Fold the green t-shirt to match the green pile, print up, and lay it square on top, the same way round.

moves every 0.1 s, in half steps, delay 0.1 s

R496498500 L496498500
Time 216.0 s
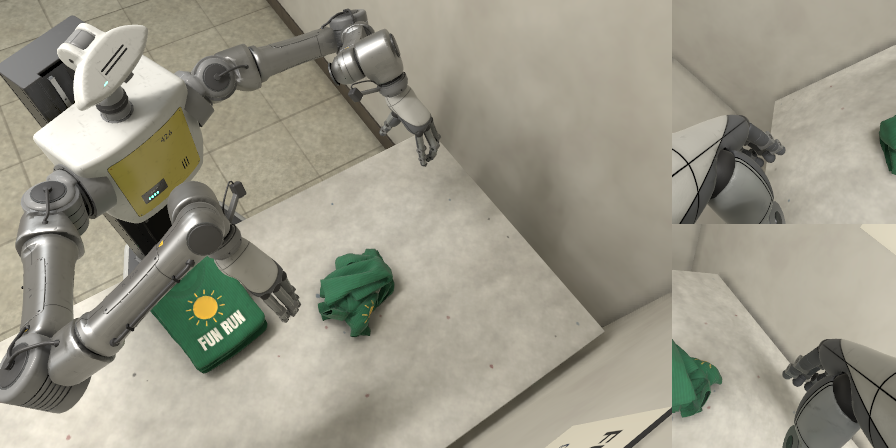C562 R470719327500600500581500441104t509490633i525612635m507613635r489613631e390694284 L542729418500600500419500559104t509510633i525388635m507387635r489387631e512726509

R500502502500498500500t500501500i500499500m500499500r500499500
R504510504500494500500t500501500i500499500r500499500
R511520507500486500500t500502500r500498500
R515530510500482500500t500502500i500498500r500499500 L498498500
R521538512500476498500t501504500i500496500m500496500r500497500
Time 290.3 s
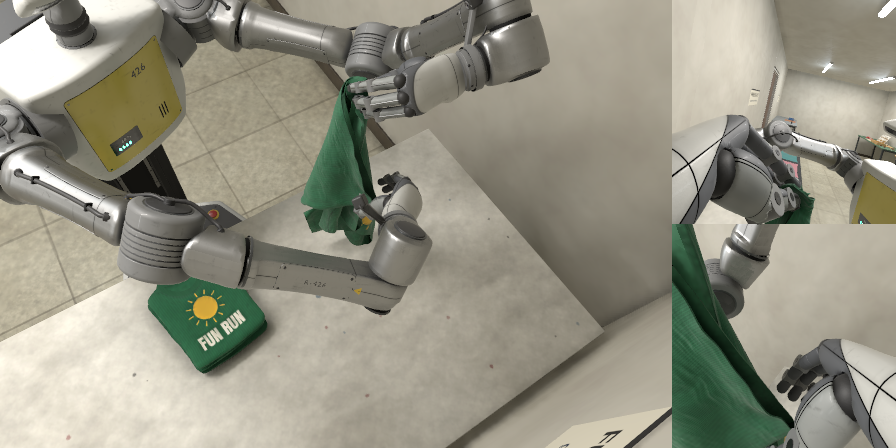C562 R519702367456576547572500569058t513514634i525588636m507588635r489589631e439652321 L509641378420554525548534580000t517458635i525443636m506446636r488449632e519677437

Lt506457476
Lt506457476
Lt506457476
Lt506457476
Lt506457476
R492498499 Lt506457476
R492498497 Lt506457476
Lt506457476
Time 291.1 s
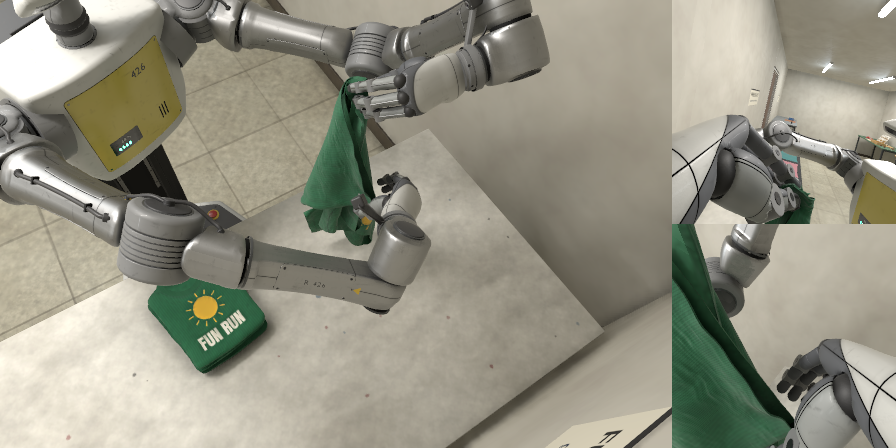C562 R519702368456576547572500569058t513514634i525588636m507588635r489589631e439652321 L509641378420554525548534580000t517458635i525443636m506446636r488448632e519677437

Lt506457476
R494498499 Lt506457476
Lt506457476
R494498501t500502500i500498500m500498500r500498500 Lt506457476
R491502505t500505500i500497500 Lt506457476
R491506509t500501500i500499500m500499500r500499500 Lt506457476
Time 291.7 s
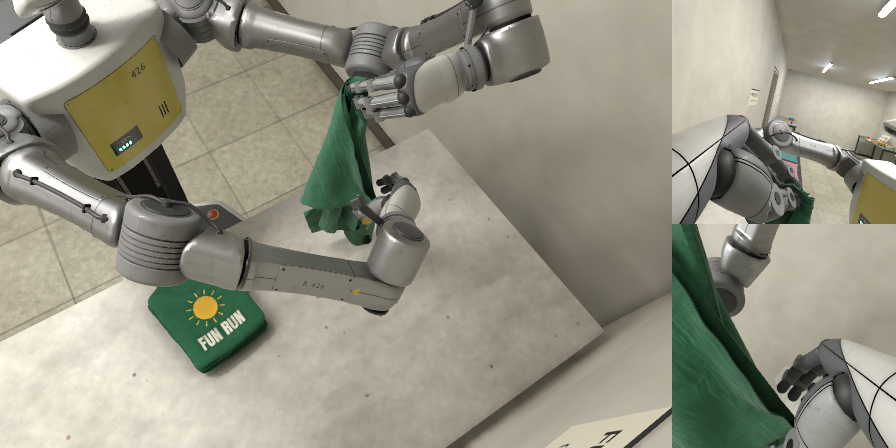C562 R518702367456576547572499569057t513514634i525588636m507587635r489588631e438652320 L509641378420554525548534580000t517458635i525443636m506446636r488449632e519677437

R491506509t500503500i500497500m500497500r500497500 Lt506457476
R491506509t501504500i500495500m500495500r500495500 Lt506457476
R491504505m500495500r500495500 Lt506457476
R492502503t500507499i500496499m500498499r500496500 Lt506457476
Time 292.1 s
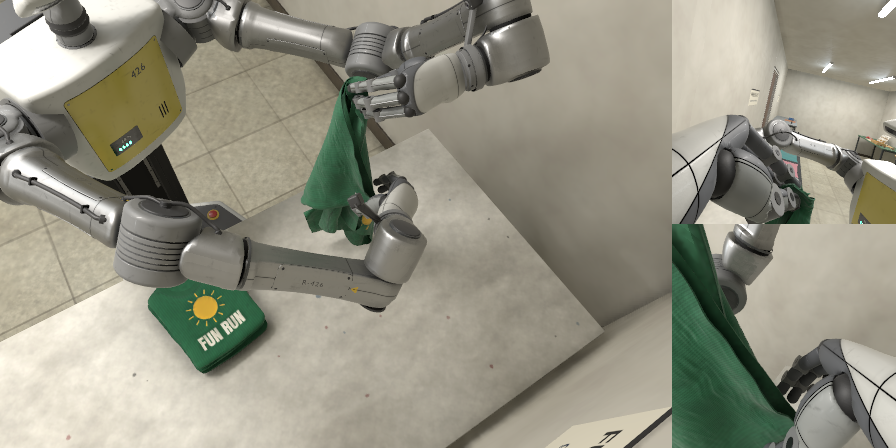C562 R518704369456576547572499569049t513518634i525584636m507584635r489585631e438652320 L509641378420554525548534580000t517458635i525443636m506446636r488448632e519677437

R494500501t500499500i500499500m500499500r500499500 Lt506457476
Rt500503500i500498500m500499500r500499500 Lt506457476
Rt500511498i499493499m500496499r500497500 Lt506457476
Rt500502500i500498500m500498500 Lt506457476
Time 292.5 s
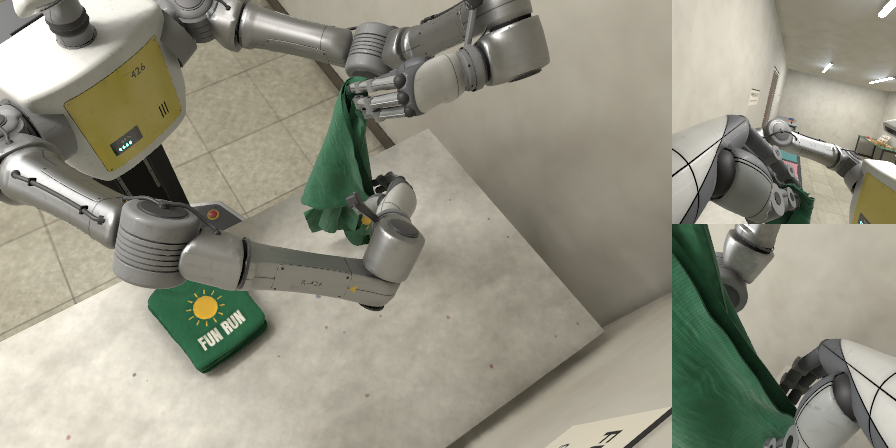C562 R517704370456576547572499569043t514521634i525580635m507581635r489581631e438652320 L509641378420554525548534580000t517458635i525443636m506446636r488448632e519677437

Rt500502500i500499500 Lt506457476
Rt500505499i500497500m500498500r500494500 Lt506457476
Rt501510498i500494499m500497499 Lt506457476
Rt501519495i499489498m500493499r500495500 Lt506457476
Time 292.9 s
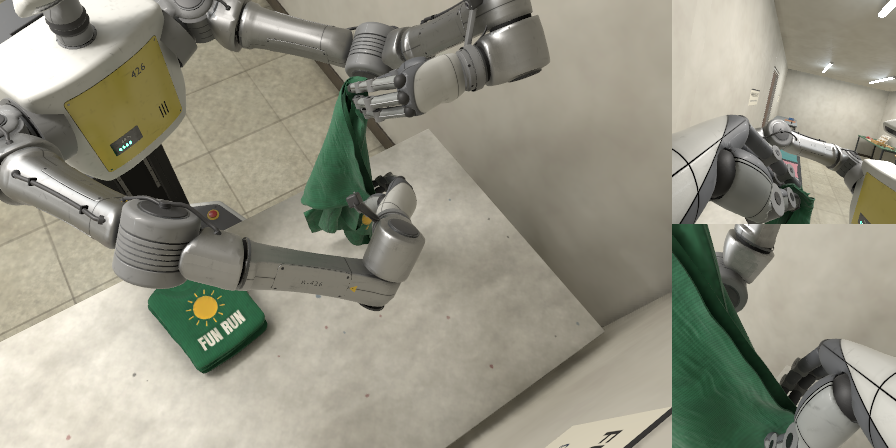C562 R517704370456576547572499569034t515527634i525576635m507578635r489577631e438652320 L509641378420554525548534580000t517458635i525443636m506446636r488448632e519677437

Rt502523492i499486496m500492498r500497500 Lt506457476
Rt502525490i499485495m499490498r500497500 Lt506457476
Rt501518492i499488496m499491498r500496500 Lt506457476
Rt500513495r500495500 Lt506457476
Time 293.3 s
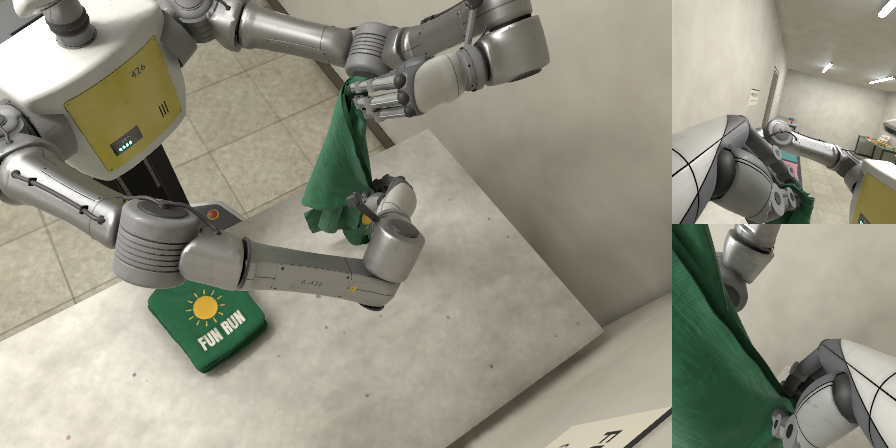C562 R517704370456576547572499569000t519549628i524564632m506568633r489571631e438652320 L509641378420554525548534580000t517458635i525443636m506446636r488449632e519677437

Rt500513495i499488497m500495500r500495500 Lt506457476
Rt500515494i499487496m500495499r500496500 Lt506457476
Rt501516492i498485495m500494498r500496500 Lt506457476
Rt501518491i498483494m500493498r500496500 Lt506457476
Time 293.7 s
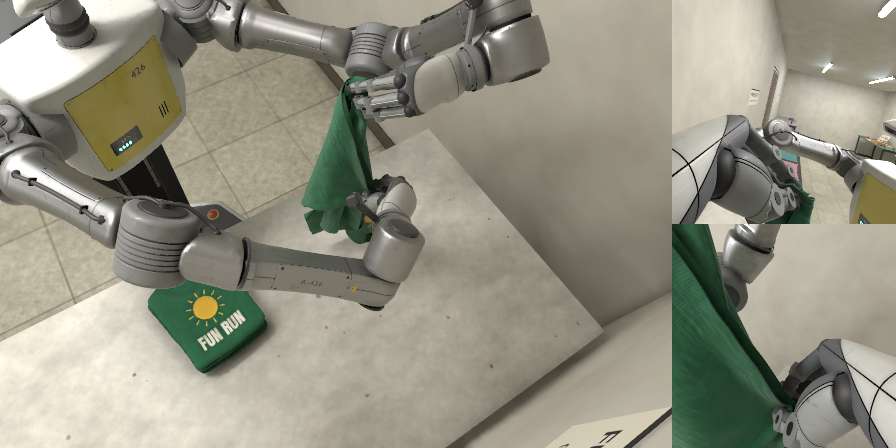C562 R517704370456576547572499569000t519550629i525564634m506565633r489566631e438652320 L509641378420554525548534580000t517458635i525443636m506446636r488449632e519677437

Rt501519490i498482493m500493498 Lt506457476
Rt502522488i498480492m500493497r500498500 Lt506457476
Rt502524487i496479491m500493497r500498500 Lt506457476
Rt502524487m500493497r500498500 Lt506457476
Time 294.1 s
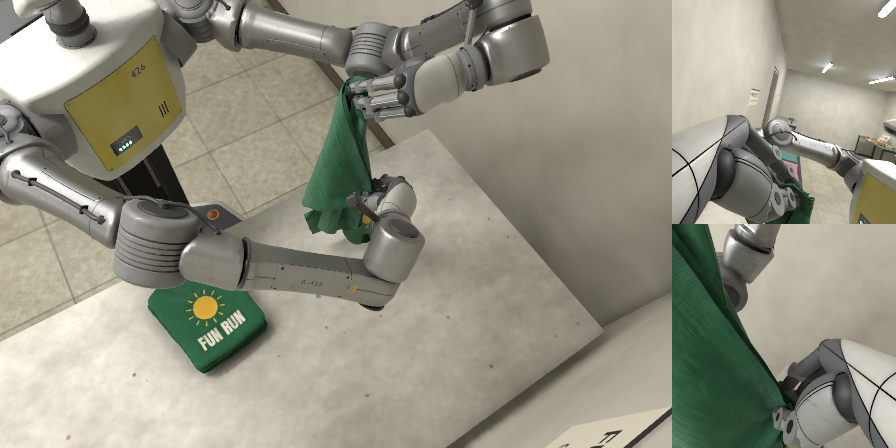C562 R517704370456576547572499569000t519551629i526563634m506561633r489562631e438652320 L509641378420554525548534580000t517458635i525443636m506446636r488449632e519677437

Rt502524487i496478491m500492497r500498500 Lt506457476
Rt502523487 Lt506457476
Rt502524486i501476490r500499500 Lt506457476
Rt502525486i500475489m500492497r500499500 Lt506457476
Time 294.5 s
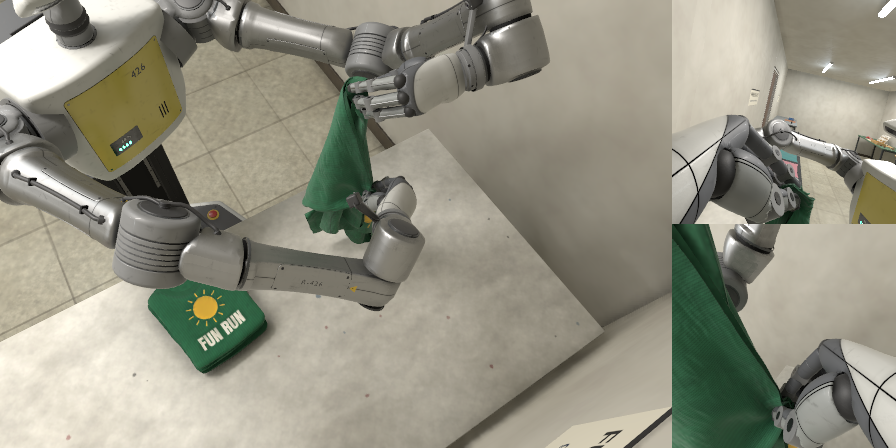C562 R517704370456576547572499569000t519552629i521565635m506560633r489560632e438652320 L509641378420554525548534580000t517458635i525443636m506446636r488449632e519677437

Rt502525486r500498500 Lt506457476
Rt502524486i491480491m500491496r500498500 Lt506457476
Rt502524486m500490496r500498500 Lt506457476
Rt502524486 Lt506457476
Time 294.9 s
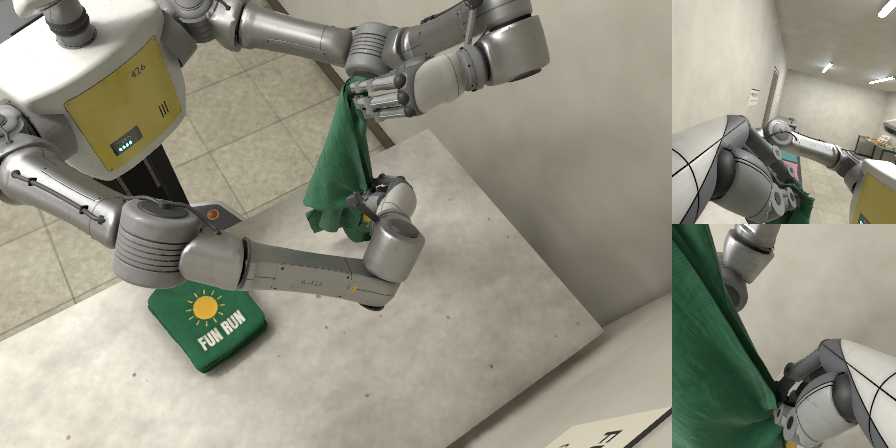C562 R517704370456576547572499569000t520554629i530561635m506561634r489558632e438652320 L509641378420554525548534580000t517458635i525443636m506446636r488449632e519677437

Rt502524486i491479491r500499500 Lt506457476
Rt502524486m499489495r500499500 Lt506457476
Rt502524486i493476489 Lt506457476
Rt503525485i499472487 Lt506457476
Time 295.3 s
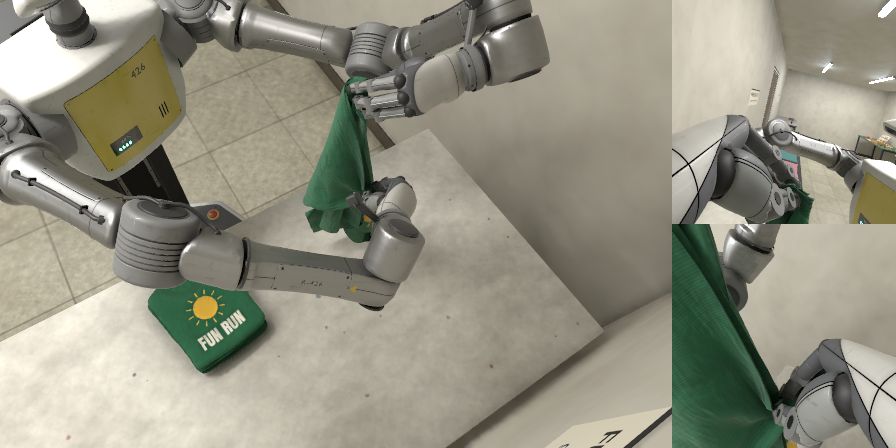C562 R517704370456576547572500569000t520554629i520566637m506559634r489556632e438652320 L509641378420554525548534580000t517458635i525443636m506446636r488449632e519677437

Rt502525485 Lt506457476
Rt502525485r500499500 Lt506457476
Rt502525486i494473488 Lt506457476
Rt502525485m500490495 Lt506457476
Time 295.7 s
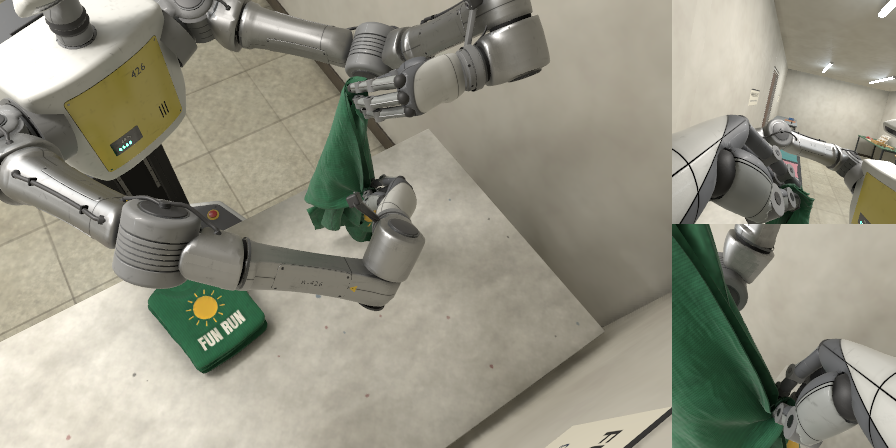C562 R517704370456576547572499569000t520555629i528563636m506559634r489556632e438652320 L509641378420554525548534580000t517458635i525443636m506446636r488449632e519677437

Rt502525485 Lt506457476
Rt502525485 Lt506457476
Rt502525485 Lt506457476
Rt502525485 Lt506457476
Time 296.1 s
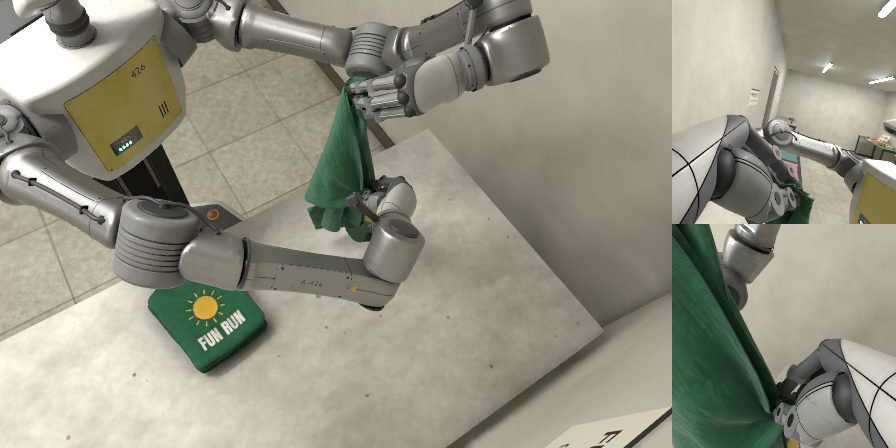C562 R517704370456576547572499569000t520555629i527564637m505559634r489555632e438652320 L509641378420554525548534580000t517458635i525443636m506446636r488449632e519677437

Rt503525484i494472487 Lt506457476
Rt503525484r500499500 Lt506457476
Rt503525485 Lt506457476
Rt503525485 Lt506457476
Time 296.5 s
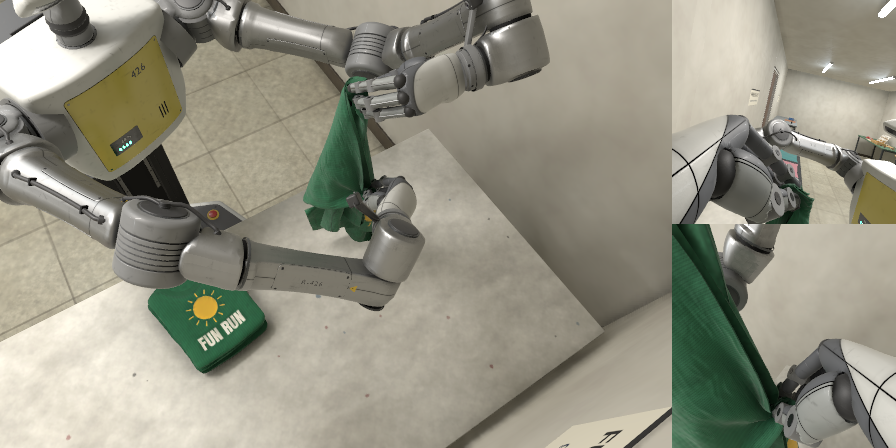C562 R517704370456576547572499569000t520555629i526565637m505558634r489555632e438652320 L509641378420554525548534580000t517458635i525443636m506446636r488449632e519677437

Rt502525485 Lt506457476
Rt502525485 Lt506457476
Rt503525485 Lt506457476
Rt503525485 Lt506457476
Rt502525485 Lt506457476
R496496496498502498500t503525485 L498498500500498500500t506457476
R497494490498506498500t503525485 L502498502500494500500t506457476
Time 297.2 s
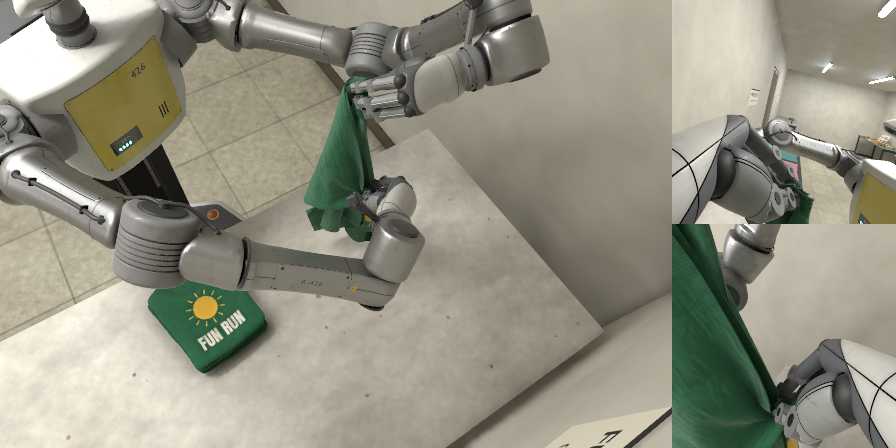C562 R517704370456577547572499569000t520555629i525565637m505558634r489554632e438652320 L509641378420554525548534580000t517458635i525443636m506446636r488448632e519677437

R498492484498510496500t503525485 L508498503500488500500t506457476
R500492478499516494500t503525485 L512498503500486498500t506457476
R503488470499520490500t503525485 L515498506498482498500t506457476
R502484466499522490500t503526484 L519498506498478500500t506457476
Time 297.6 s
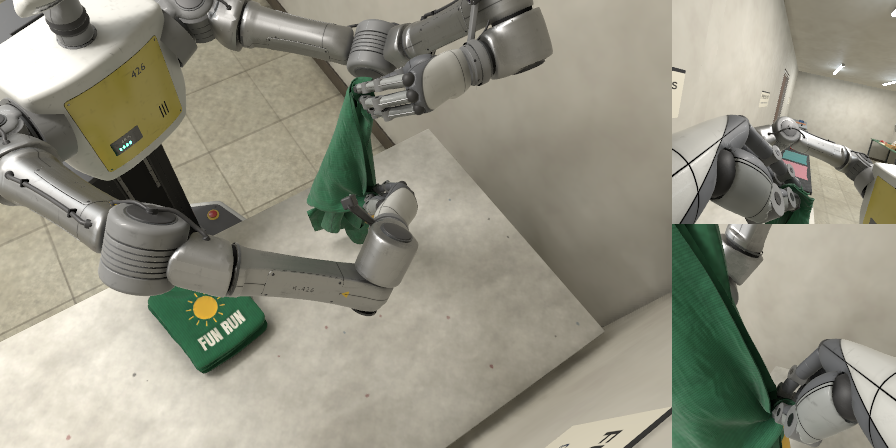C562 R519703366463579549578498563000t520555630i525565637m505558634r489554632e435649316 L512641378418554519542534584000t517458635i525443636m506446636r488448632e519678439

R502482466499522490500t503526484 L521500506498478500500t506457476
R501482468499524490500t503526484 L521500506498478500500t506457476
R501482468499524490500t503526484 L520500504498478500500t506457476
R501482468499522488500t503526484 L520502504500476500500t506457476
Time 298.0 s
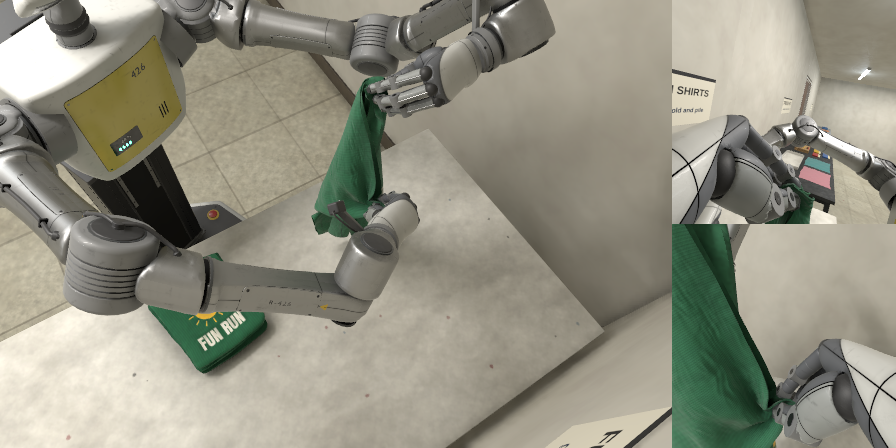C562 R520700359477581554587492549000t520555630i525565637m505558634r489554632e427645309 L517642379416554504528536589000t517458635i525443636m506446636r488448632e521679446

R499480470497522488500t503526484 L520502504500476500500t506458476
R499480472497524490500t503526484 L522502504498478500500t506458476
R497478472499524490500t503526484 L520500504498478500500t506458476e503504532
R495478473499524490500t503526484 L520500504498478500500t506458476e501508532
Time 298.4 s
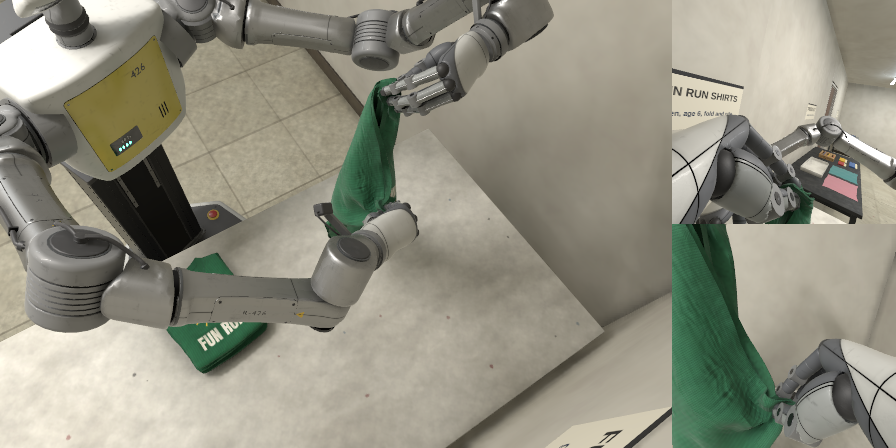C562 R522696353492583555593486534000t520555630i525565637m505558634r489554632e420641303 L523642379417554490513536592000t517457635i526443636m506446636r488448632e522682452

R493478475497524490500t503525484 L520502504500476500500t506458476
R492476477497522490500t503525484 L520502504500476500500t506458476
R490476479499522490500t503526484 L520500504498478500500t506458476
R490478481499522490500t503525484 L518502502498478500500t506458476
